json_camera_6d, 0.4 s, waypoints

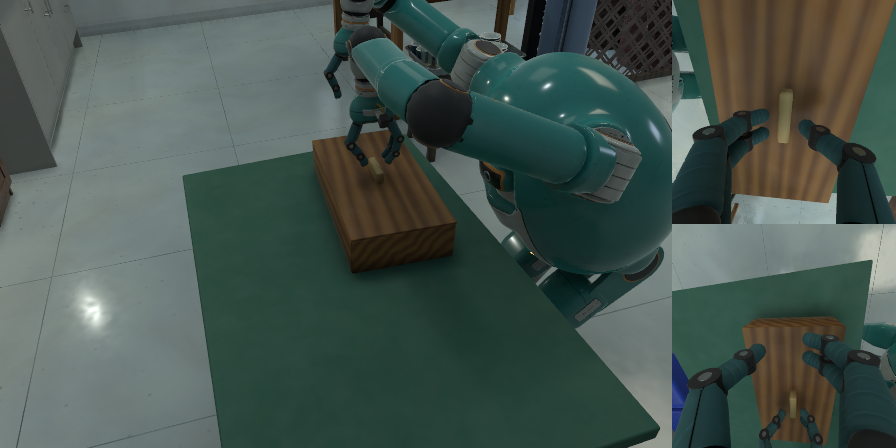R 33 -306 1268, -5 81 59, 97 -9 21, 40, tips 0 -29 146, 12 28 146, -12 28 146. L 82 -140 1145, 10 79 61, -97 22 -11, 32, tips 0 25 146, 12 -24 146, -12 -24 147. Base. Camera 714, -4 -80 -60
{"right": {"position": [0.033, -0.306, 1.268], "rotation": [-0.216, -0.583, 0.783, 0.975, -0.085, 0.206], "gripper": 0.040, "thumb": [0.000, -0.029, 0.146], "index": [0.012, 0.028, 0.146], "middle": [-0.012, 0.028, 0.146]}, "left": {"position": [0.082, -0.140, 1.145], "rotation": [0.221, 0.578, -0.785, -0.970, 0.216, -0.114], "gripper": 0.032, "thumb": [0.000, 0.025, 0.146], "index": [0.012, -0.024, 0.146], "middle": [-0.012, -0.024, 0.147]}, "base": [0.000, 0.000, 0.000]}

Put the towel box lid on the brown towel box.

{"right": {"position": [0.034, -0.306, 1.268], "rotation": [-0.216, -0.583, 0.783, 0.975, -0.085, 0.206], "gripper": 0.040, "thumb": [0.000, -0.030, 0.146], "index": [0.012, 0.028, 0.146], "middle": [-0.012, 0.028, 0.146]}, "left": {"position": [0.086, -0.168, 1.082], "rotation": [0.221, 0.578, -0.786, -0.970, 0.216, -0.114], "gripper": 0.032, "thumb": [0.000, 0.025, 0.146], "index": [0.012, -0.024, 0.146], "middle": [-0.012, -0.024, 0.146]}, "base": [0.000, 0.000, 0.000]}
